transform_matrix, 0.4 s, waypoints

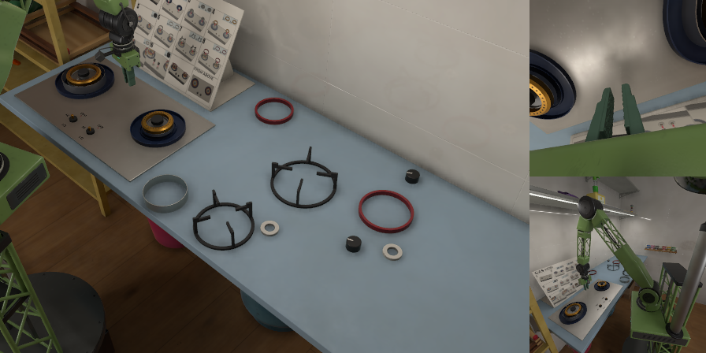R 617 -124 938, 0 0 -100, 46 89 0, 15. Base. Camera -673 -1186 2077, 66 29 -70, 41 -91 0
matrix: -0.888 0.460 -0.005 0.617 0.460 0.888 0.001 -0.124 0.005 -0.001 -1.000 0.938; gripper: 0.015
base: 0.000 0.000 0.000

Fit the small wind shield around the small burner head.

matrix: -0.888 0.460 -0.005 0.617 0.460 0.888 -0.001 -0.123 0.004 -0.003 -1.000 0.937
base: 0.011 0.032 -0.247
